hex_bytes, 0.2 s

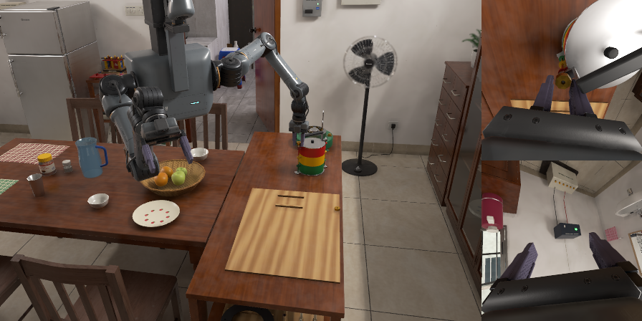R -205 523 1010, 35 62 -70, 90 0 45, 94. L 271 957 2024, 0 100 0, 94 0 -33, 30. Base. Camera 1144, -2 46 89, 100 3 0

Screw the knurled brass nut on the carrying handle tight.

8008008008008008000008077F58008007FF915FF7800800800
